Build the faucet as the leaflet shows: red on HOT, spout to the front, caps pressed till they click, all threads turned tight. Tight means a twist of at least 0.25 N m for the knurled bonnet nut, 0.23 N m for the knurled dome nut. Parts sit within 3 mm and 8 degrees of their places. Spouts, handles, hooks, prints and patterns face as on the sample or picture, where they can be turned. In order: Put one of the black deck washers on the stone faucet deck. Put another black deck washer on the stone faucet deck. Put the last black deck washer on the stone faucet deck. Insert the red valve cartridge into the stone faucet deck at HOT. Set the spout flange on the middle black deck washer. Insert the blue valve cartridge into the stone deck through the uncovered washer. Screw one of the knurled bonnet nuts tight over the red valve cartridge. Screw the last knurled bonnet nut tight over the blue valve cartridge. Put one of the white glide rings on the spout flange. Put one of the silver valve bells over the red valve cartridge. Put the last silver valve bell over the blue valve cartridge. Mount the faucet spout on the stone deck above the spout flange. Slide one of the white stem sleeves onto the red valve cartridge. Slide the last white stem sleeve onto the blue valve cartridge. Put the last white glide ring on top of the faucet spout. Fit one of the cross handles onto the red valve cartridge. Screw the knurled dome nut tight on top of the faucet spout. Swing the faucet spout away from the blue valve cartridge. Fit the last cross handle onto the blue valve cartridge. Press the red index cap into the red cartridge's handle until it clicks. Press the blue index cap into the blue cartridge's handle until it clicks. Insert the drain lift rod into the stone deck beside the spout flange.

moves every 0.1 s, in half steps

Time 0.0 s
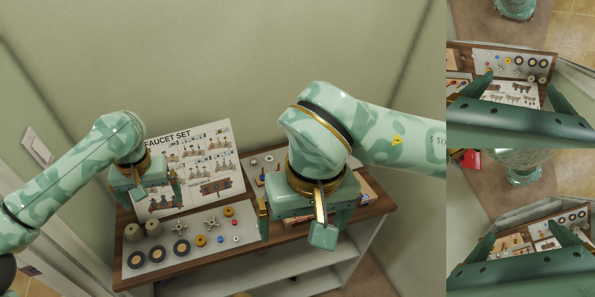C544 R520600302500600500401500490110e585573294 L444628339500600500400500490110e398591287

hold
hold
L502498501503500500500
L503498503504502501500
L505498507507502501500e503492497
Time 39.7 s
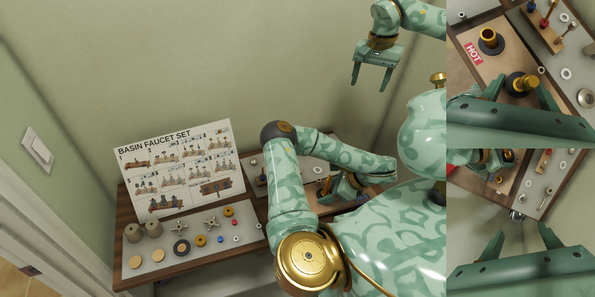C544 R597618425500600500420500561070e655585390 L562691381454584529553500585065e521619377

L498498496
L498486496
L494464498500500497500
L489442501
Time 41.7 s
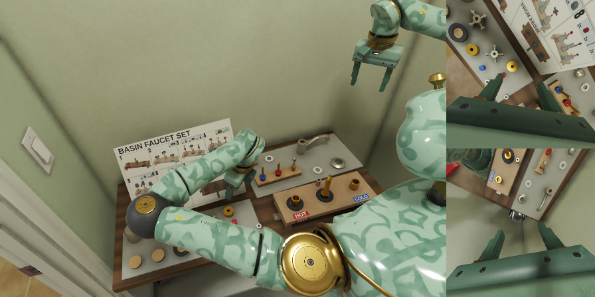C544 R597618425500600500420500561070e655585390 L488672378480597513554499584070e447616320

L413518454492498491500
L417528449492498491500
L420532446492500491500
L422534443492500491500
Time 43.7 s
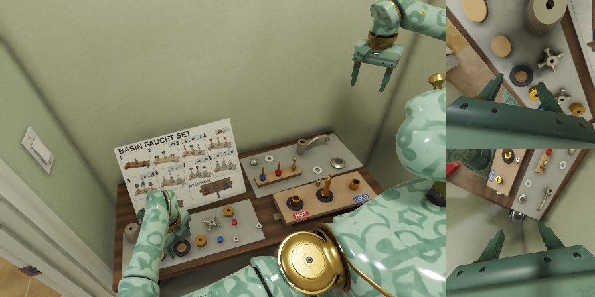C544 R597618425500600500420500561070e655585390 L445694346500600500553500585070e448633274

L500500500
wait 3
L500506500
L500514500
L500524500
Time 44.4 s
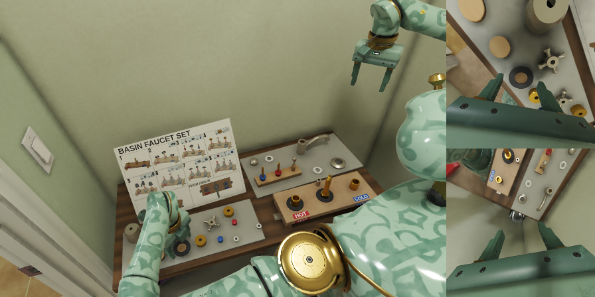C544 R597618425500600500420500561070e655585390 L445696346500600500553500585070e447633274

L500528500
L500522500
L501514498
L501506498
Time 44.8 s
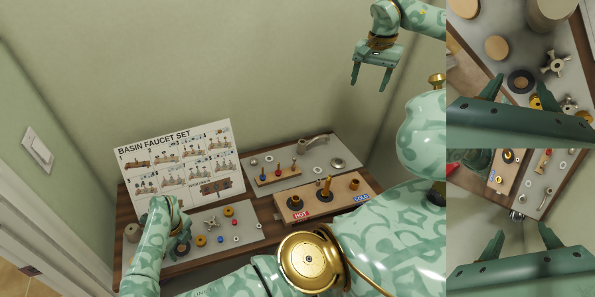C544 R597618425500600500420500561070e655585390 L445701346501600500553500585070e447633275

hold
hold
L500498500500502500478
hold
hold
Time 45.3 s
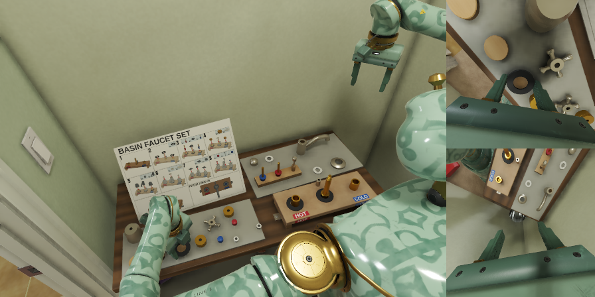C544 R597618425500600500420500561070e655585390 L445701346501600500554500584054e447633275

hold
hold
L500500500500500500493
L500500500500500500504
hold
L501500498
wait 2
L500492500
L500484500
L501482498
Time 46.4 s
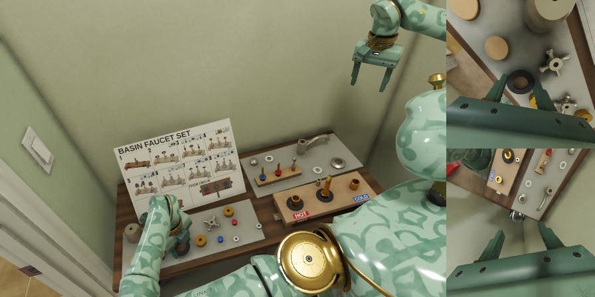C544 R597618425500600500420500561070e655585390 L445700346501600500554500584054e447633275

L503482500
L510478504
L520472507
L539458516498500499500
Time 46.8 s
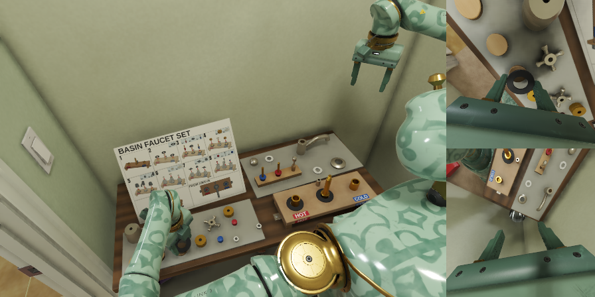C544 R597618425500600500420500561070e655585390 L447695347500600500554500584054e447632275

L555440522
L566430525498500499500
L570428526498500496500
L570426526
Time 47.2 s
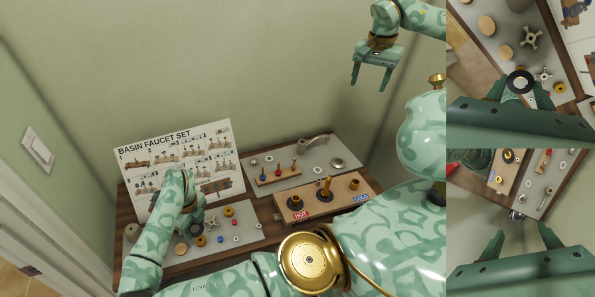C544 R597618425500600500420500561070e655585390 L460681353501600499554500584054e445629282

L570426526498500496500
L571426525
L573430526497500497500e496462565
Re502506504 L577442527e501454569
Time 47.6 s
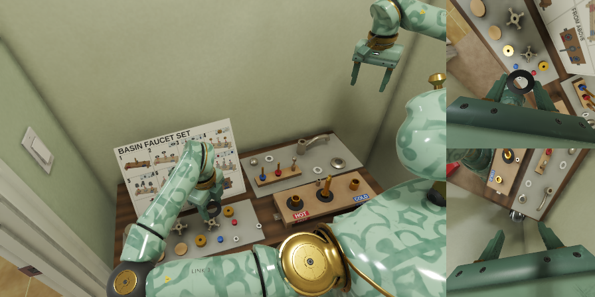C544 R597618425500600500420500561070e655585390 L475665358503600498554500584054e443623295

L583458530498500496500
L590476531
L596490533498500496500
L600498531
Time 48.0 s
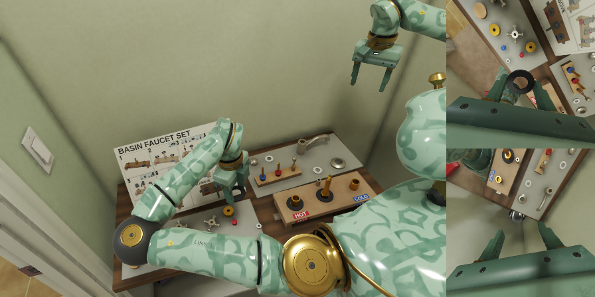C544 R597618425500600500420500561070e655586390 L494659365504600496553501584054e445615313

L603500531501500496500
L603502531500500494500e538482594
L601502530e543484593
L603500528e553484591
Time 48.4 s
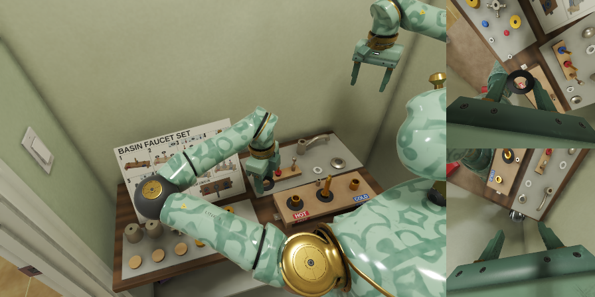C544 R597618425500600500420500561070e655586390 L516659372506600495553501584054e453610334

L604500527500500494500
L605500525
L604500524
L605500522500500497500
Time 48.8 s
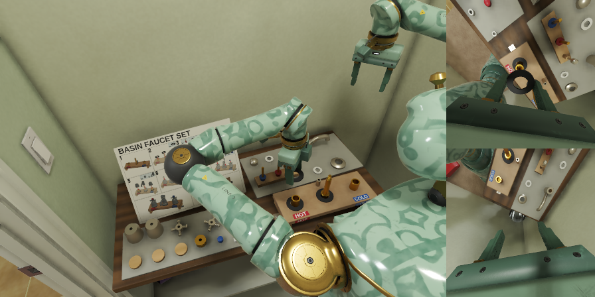C544 R597618425500600500420500561070e655585390 L538659377507600495554501584054e467608353

L605502522498500496500
L604502521500500494500
L604502521
L602506520501500496500
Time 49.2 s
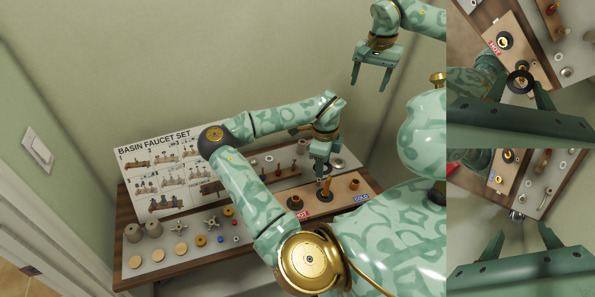C544 R597618425500600500420500561070e655585390 L560659382509599494554501584054e485608366

L599514517498498496500
L592532516
L582550516501500496500
L563564513501500496500
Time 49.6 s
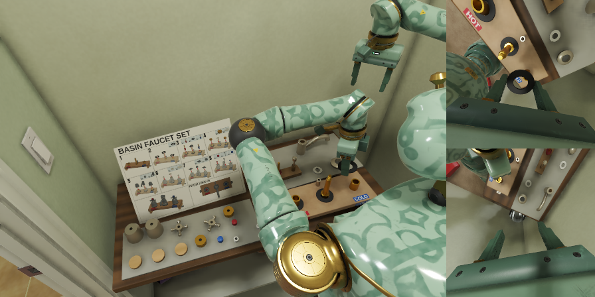C544 R597618425500600500420500561070e655585390 L580665385510599492553501585054e503613374

L547572509
L526566507
L510554504
L502534501
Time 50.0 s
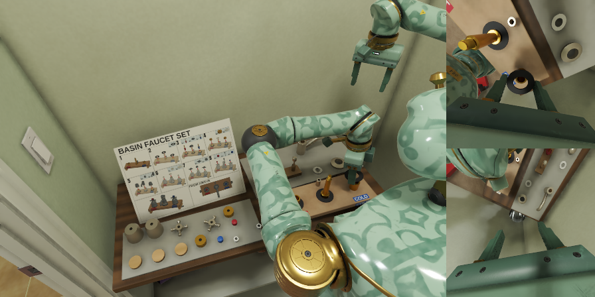C544 R597618425500600500420500561070e655585390 L587679387512599492553500585054e509621376

L500516500
L500506500
L500504500
hold
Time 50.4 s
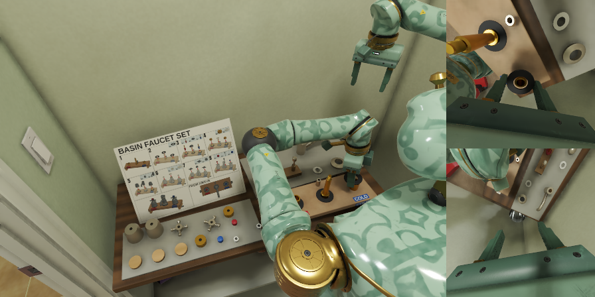C544 R597618425500600500420500561070e655585390 L587681387512599493553500585054e509623377

hold
hold
hold
L500500500
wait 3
L507506495
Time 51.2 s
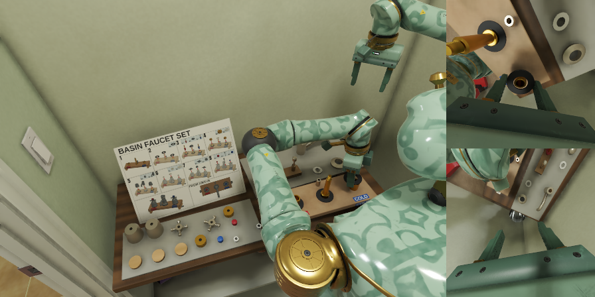C544 R597618425500600500420500561070e655586390 L587682387512599493553500585054e509623377

L512512492
L511510494
L507508495
L505506497
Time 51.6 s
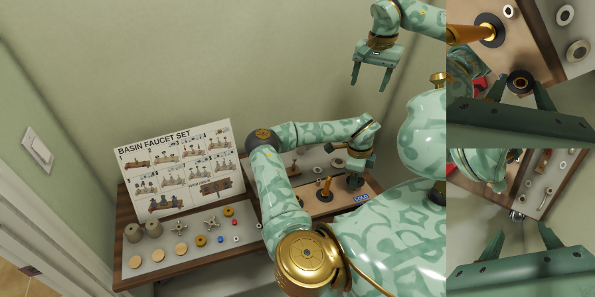C544 R597618425500600500420500561070e655586390 L589684386512599492553500585054e511624377

L504506498502500501500
L501506498508500512500
L498506499514500523500
L500502500511500518500
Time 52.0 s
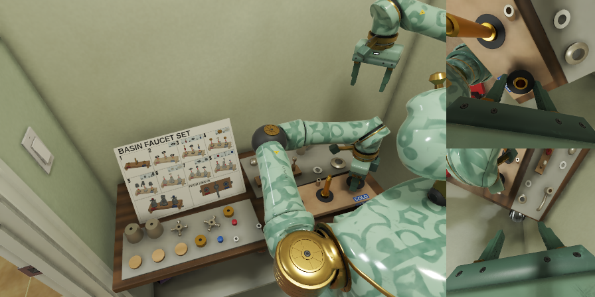C544 R597618425500600500420500561070e655585390 L589686386501600499553500585054e516622377

L500500500505500507500
hold
hold
L500506500
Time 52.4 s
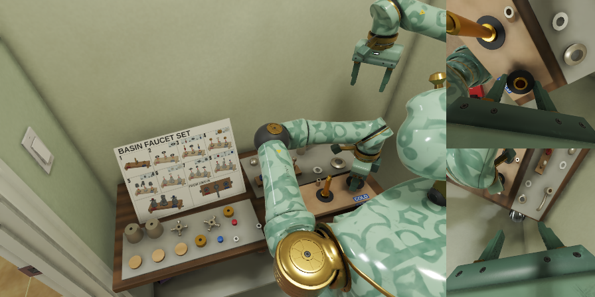C544 R597618425500600500420500561070e655586390 L589686386500600500553500585054e518621377

L501516498
L500526497
L500528497
L500520500
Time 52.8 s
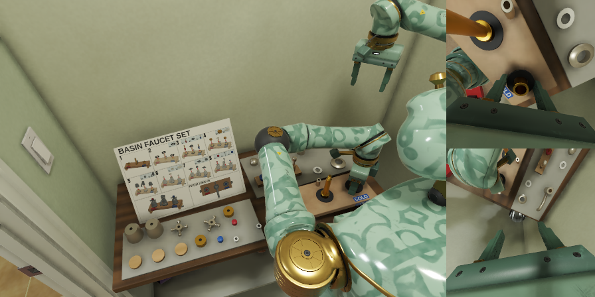C544 R597618425500600500420500561070e655586390 L589691386500600500553500585054e518624377

L500512500
hold
hold
hold
L500502497500500500511
